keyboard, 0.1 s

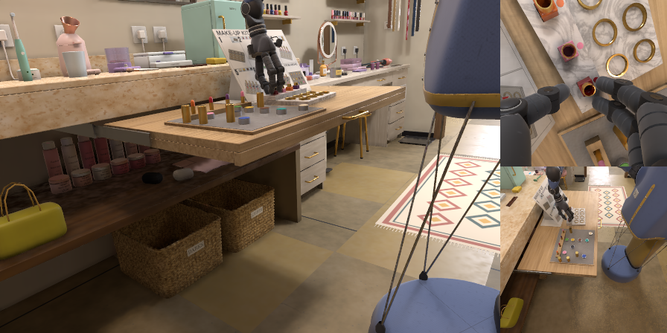R 65 115 1228, 18 98 -11, 43 -18 -89, 32, tips 0 -30 177, 15 25 178, -15 23 178. Base. Camera 987, -2 31 95, 100 7 0

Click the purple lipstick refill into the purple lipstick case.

> x6
